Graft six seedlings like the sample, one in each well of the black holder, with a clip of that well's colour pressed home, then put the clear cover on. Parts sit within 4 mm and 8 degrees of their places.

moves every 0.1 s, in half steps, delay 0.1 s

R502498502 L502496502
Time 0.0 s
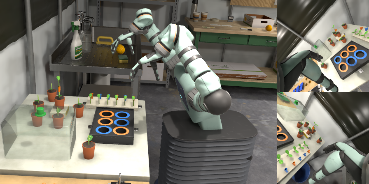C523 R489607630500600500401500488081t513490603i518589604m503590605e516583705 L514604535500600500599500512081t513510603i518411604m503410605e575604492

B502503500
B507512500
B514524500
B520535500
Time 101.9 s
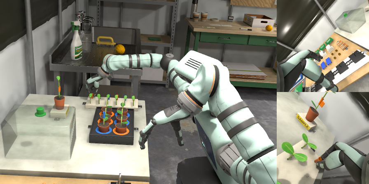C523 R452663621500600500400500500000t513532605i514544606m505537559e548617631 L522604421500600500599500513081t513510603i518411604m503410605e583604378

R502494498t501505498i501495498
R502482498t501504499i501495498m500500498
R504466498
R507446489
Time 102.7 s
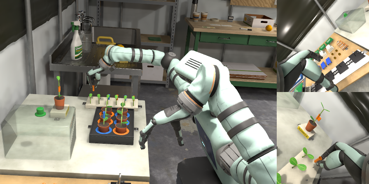C523 R454650614500600500400500500000t513532604i514545606m505537556e549615631 L522604421500600500599500513081t513510603i518411604m503410605e583604378

R534474407500502500500
R536480405
R536480405500502500500t501506498i501494498
R536480405t501507498
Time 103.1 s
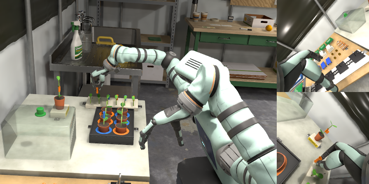C523 R462643592499600501400499502000t513532604i514545606m505537556e548614630 L522604421500600500599500513081t513510603i518411604m503410605e583604378

R534482405498502498500i501493498m500500499
R534482405498502498500
R534482407498502500500e451488471
R533488413498502500500m500500499
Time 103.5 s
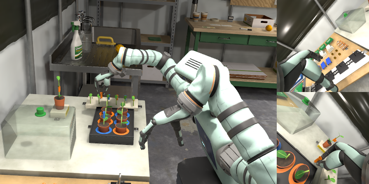C523 R468640573500600501400500504000t513533604i514545606m505537555e540614627 L522604421500600500599500513081t513510603i518411604m503410605e583604378

R530492425500502500500
R521504450
R511512473
R505508488t501506498i501494498
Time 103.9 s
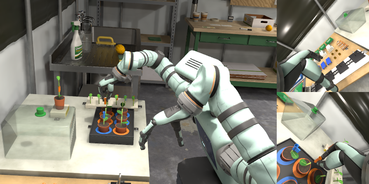C523 R474640556500600501400499505000t513533604i514545606m505537555e531611621 L522604421500600500599500513081t513510603i518411604m503410605e583604378

Rt501504499i501496499m500500501
hold
Ri501495498m500500502
hold
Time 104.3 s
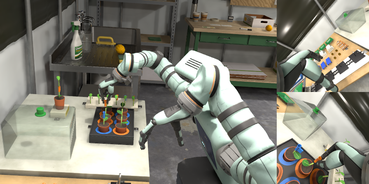C523 R474640555500600500400500505000t513532605i514545606m505537555e530611620 L522604421500600500599500513081t513510603i518411604m503410605e583604378

hold
hold
R506504505494500503500
R508510505489500507500
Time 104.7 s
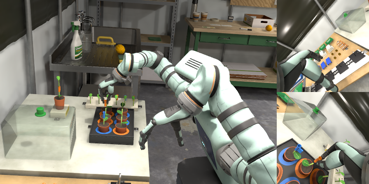C523 R474641555499600500400499505000t513532605i514545606m505537557e530611620 L522604421500600500599500513081t513510603i518411604m503410605e583604378

R508510505
R504508502498500502500
R502510500
R502510500
